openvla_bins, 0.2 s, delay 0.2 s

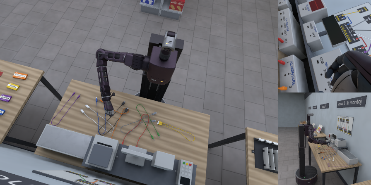R -229 175 1260, -21 89 40, 57 44 -70, 15, tips 14 20 90, 14 59 91, 5 36 63, -8 34 55, -18 33 50. Base. Camera 2210, 6 -43 -90

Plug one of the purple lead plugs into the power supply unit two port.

111 117 139 121 164 147 48 128 128 128 128 128 128 128 128 128 128 128 128 128 128 128 128 128 128
